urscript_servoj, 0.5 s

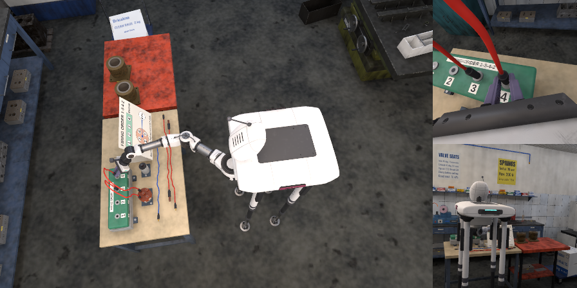R joints 50 84 -84 63 94 -49 -17, 999 -138 183, 64 31 -70, 43 -90 0, 19. Torso joints 682. Base. Camera 352 579 2018, -2 -42 -91, -99 12 -3
servoj([0.8715, 1.4622, -1.4586, 1.1029, 1.6371, -0.8528, -0.2994])
rq_move(212)
set_torso([0.682])
set_base([0.000, 0.000, 0.0000])

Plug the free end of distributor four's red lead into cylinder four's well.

servoj([0.8663, 1.4392, -1.4614, 1.0925, 1.6256, -0.8378, -0.3112])
rq_move(255)
set_base([0.000, 0.000, 0.0001])
